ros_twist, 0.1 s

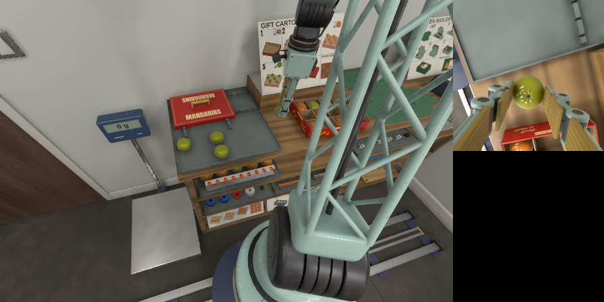R 464 -352 126, 1 2 -100, 76 -65 -1, 51. Camera 44 171 640, 53 -32 -79, -52 -86 0

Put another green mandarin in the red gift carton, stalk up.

twist: {linear: {x: -0.056, y: -0.218, z: -0.011}, angular: {x: 0.00, y: 0.00, z: 0.00}}
gripper: {position: 0.047}
